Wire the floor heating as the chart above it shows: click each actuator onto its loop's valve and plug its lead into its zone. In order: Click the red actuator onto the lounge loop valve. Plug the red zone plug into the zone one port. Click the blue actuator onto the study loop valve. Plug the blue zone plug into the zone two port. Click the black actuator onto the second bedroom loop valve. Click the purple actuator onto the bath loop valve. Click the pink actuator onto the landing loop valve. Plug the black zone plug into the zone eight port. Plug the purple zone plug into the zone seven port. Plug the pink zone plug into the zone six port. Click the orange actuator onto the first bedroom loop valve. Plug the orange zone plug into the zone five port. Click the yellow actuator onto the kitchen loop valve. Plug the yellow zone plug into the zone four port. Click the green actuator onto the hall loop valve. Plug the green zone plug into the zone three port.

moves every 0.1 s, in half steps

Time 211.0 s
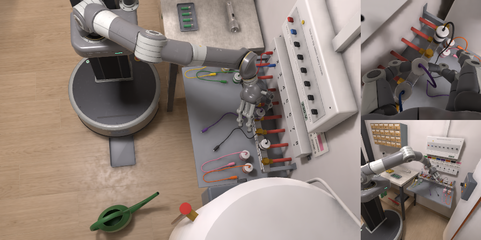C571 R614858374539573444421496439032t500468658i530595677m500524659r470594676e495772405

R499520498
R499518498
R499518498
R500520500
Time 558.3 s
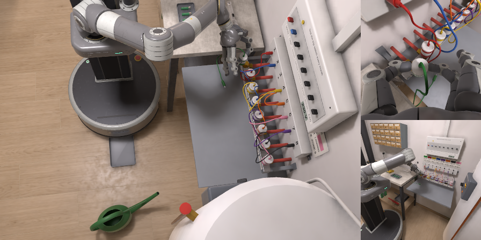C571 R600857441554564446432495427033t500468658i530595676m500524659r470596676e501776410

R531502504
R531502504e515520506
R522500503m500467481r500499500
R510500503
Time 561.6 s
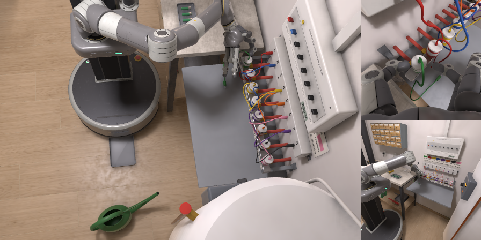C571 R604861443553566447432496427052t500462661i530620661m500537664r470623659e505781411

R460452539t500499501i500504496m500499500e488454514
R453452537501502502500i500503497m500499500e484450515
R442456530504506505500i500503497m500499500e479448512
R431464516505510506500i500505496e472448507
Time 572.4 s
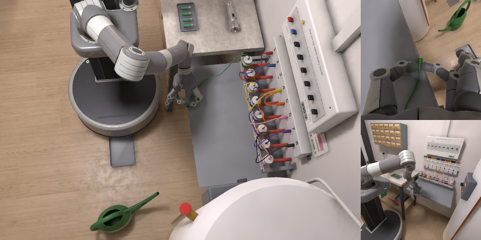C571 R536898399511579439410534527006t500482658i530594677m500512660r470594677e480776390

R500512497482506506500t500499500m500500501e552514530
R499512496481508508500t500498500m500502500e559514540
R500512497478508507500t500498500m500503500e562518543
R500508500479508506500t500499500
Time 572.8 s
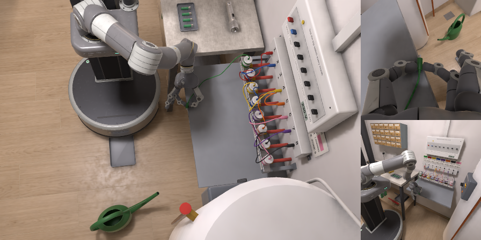C571 R537899398505568427410535526011t500480657i530594677m500513660r470594677e492778398

R498504501488506504500t500499501
hold
R499504498
hold
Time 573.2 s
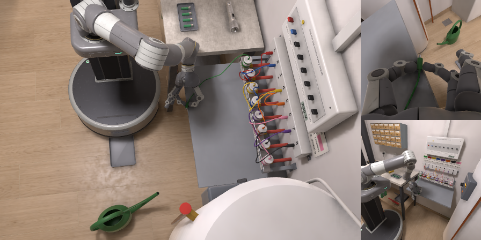C571 R537899398502564423410535527012t500479657i530594677m500514660r470594677e496779401

Rt500500502
hold
Ri500530480m500495500r500530480
Rt500500501
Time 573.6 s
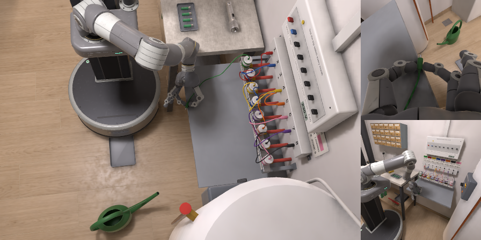C571 R536899398502564423410535527011t500479657i530609668m500513661r470609668e496779401

Rt500502500m500498499
Rt500504499i500504497m500496497r500504497
Rt500506498i500494505m500493495r500495504
Rt500506498i500492506m500492495r500492506
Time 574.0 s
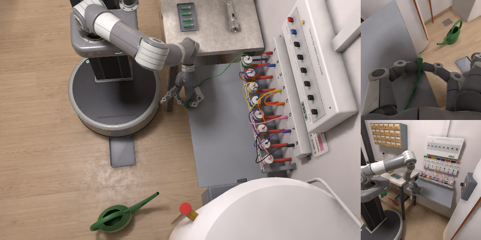C571 R537899398502564423410535527009t500480657i530619662m500512660r470619661e496779401

Rt500507498i500492506m500491495r500492506
Ri500492505r500492505
R497502500i500492505r500492505
R493488501500498503500i500492505r500492505
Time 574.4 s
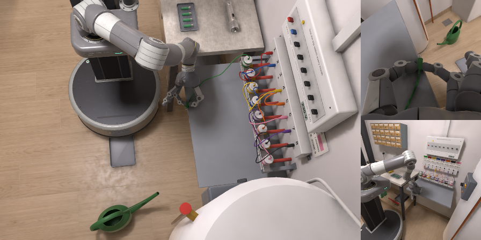C571 R537899398502564423410535527009t500480657i530610667m500512660r470610667e496779402

R491470502501494504500i500492505r500493504
R503452500503480513500t500505498i500493504m500492496r500494504e464466483
R517442499506464523500t500503499i500492504m500495497r500494504
R529440495505454529500i500493504m500494497r500495503
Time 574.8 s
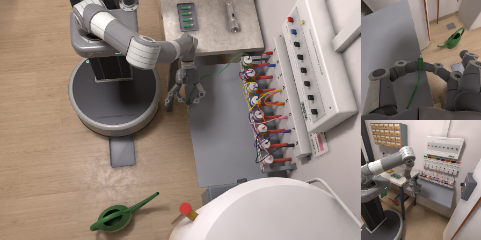C571 R539888398509567426403522509009t500481657i530600673m500513660r470602673e488772399

R535440496505448532500t500504498i500494503m500493496r500493504e439466474
R536440497502448532500t500505498i500496502m500492495r500494503e442476475
R536440497498448532500m500491495e450480478
R540438496494446531500t500506498m500490495e456480486
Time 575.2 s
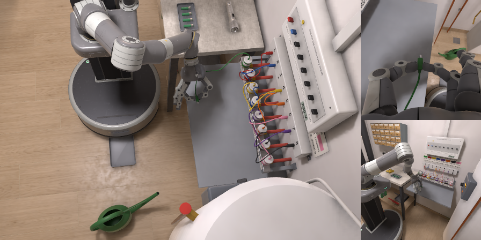C571 R547874398520571432405497469009t500481657i530595676m500513660r470596676e476765394

R544436498489446529500e461482490
R544436501488448527500e465486492
R547436501486448524500e468488492
R548436500483448521500e474494493
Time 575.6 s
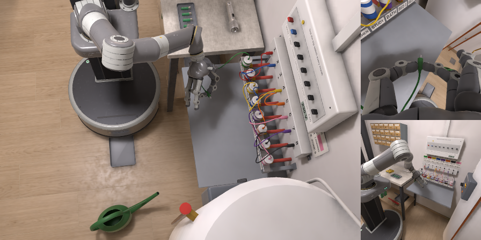C571 R558860398532569436427474436009t500481657i530595676m500513660r470595676e468762392

R547436501482452519500e474496490
R548438503481454515500
R549442504483456511500
R548444503483458508500e477506487
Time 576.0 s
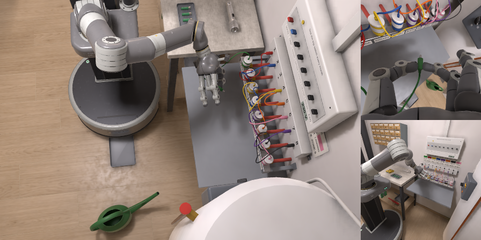C571 R569846399546566440457458420009t500481657i530595676m500513660r470595676e463761390

R548446503482460506500e479510483
R548450503482462506500e483512485
R549454504484464505500e486514486
R551458506484466502500e492518486
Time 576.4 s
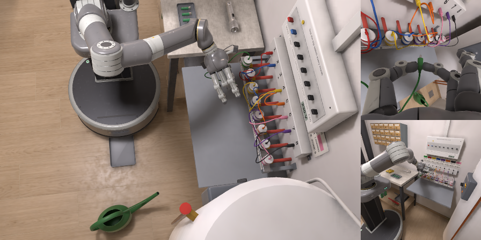C571 R580835400559561447483445418009t500481657i530595676m500513660r470595676e460763387

R552462508484468500500e500520487
R553468506487472500500e506520488
R555476508487474500500e514520492
R557484508489478499500e520520497
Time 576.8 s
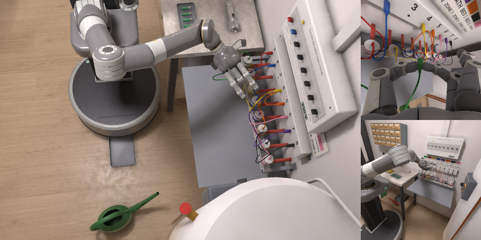C571 R591829401568557453498438422009t500481657i530595676m500513660r470595676e461767385

R556490509490482497500e527524499
R553496509492486499500e531524501
R553502509494490499500e537522504
R554504511496492498500e538522506
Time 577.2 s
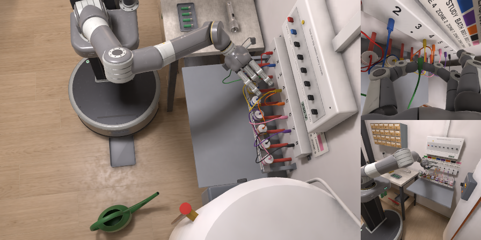C571 R605828403573554458507432427009t500481657i530595676m500513660r470595676e468772386

R551506510495492497500e536522507
R547510508496492498500e535526506
R543514509496494498500
R535520508496496498500
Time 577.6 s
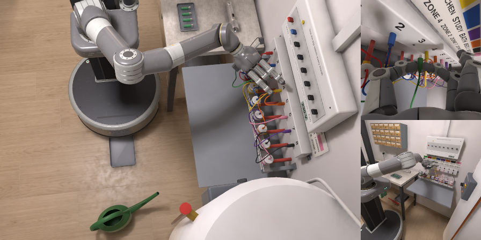C571 R616830405576551460510430430009t500481657i530595676m500513660r470595676e477777388

R526526507
R521526507500498500500m500491495
R515526506t500503499m500494497r500499501
R507516502t500504498m500493496
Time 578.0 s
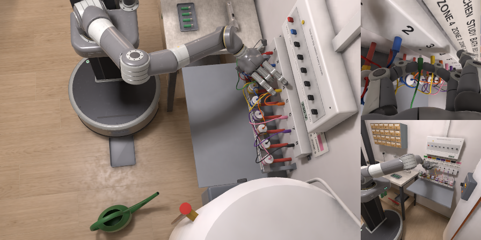C571 R620836406576552460511430430009t500481658i530595676m500513660r470595676e482780389

Rt500503499i500501500m500494497r500501499
R500500500i500504498r500504498
R500500500499500498500i500505498r500506497
Ri500505498
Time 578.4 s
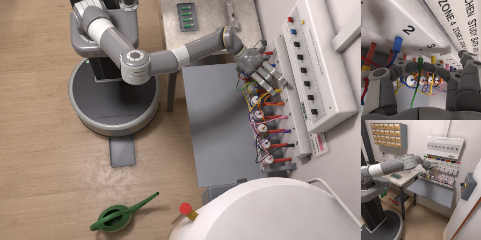C571 R620836407576551460511429430009t500481658i530599674m500513661r470599674e482781389

R500500500
Ri500502499r500502499e500508497
Ri500502499m500493496r500503498
R506500501500498497500t500507497m500488494
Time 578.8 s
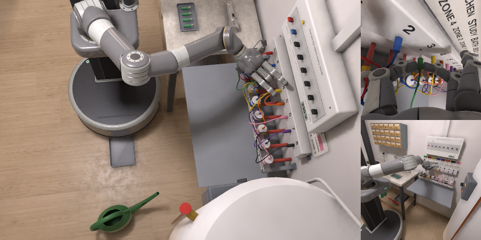C571 R621836406577551461511429430009t500481658i530602673m500513661r470602673e482782389

R510500503501496494500t500509495i500499500m500484491r500499500
R512500503501496494500t500511495i500497502m500482490r500496502
R514500502501498494500t500512493i500495502m500480487r500495503
R515500503t500514492i500495502m500477485r500495503
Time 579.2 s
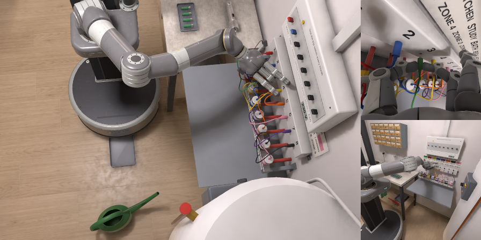C571 R623836407579548463510429430007t500482657i530599675m500512660r470598674e482784388

R515500503t500516491m500474483
Rt500518490i500498501m500472480r500497501
Rt500519489i500498501m500469477
hold
hold
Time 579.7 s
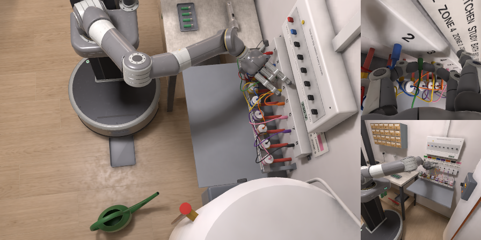C571 R625836407580548463510429430007t500483657i530595676m500513660r470595676e483784389

R510500503
R515500503
R519500505
R522500505
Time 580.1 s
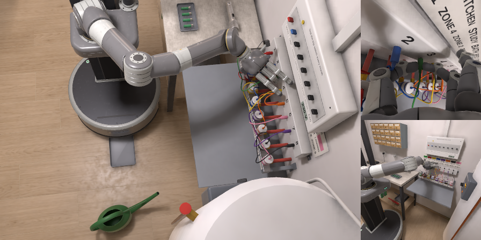C571 R626836407580548463510429430007t500483657i530595676m500513660r470595676e484784389

hold
R514500504
hold
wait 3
R510500503e506508501
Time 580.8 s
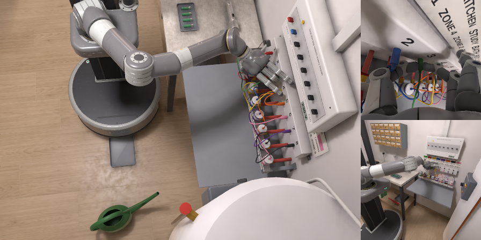C571 R627836407580548463510429430007t500483657i530595676m500513660r470595676e485785390

R504500502
R498500501
R494500499
hold
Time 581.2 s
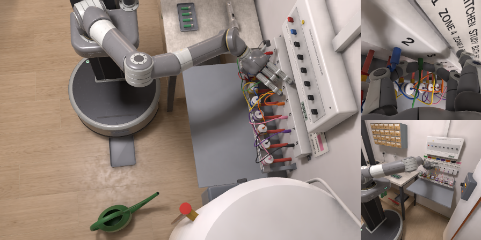C571 R626836407580548463510429430007t500483657i530595676m500513660r470595676e484785389

hold
R496500501
R494500499
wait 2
R496500501
R497500500t500517490i500503499m500471480r500503499
R500500500t500507496i500514493m500486490r500513493
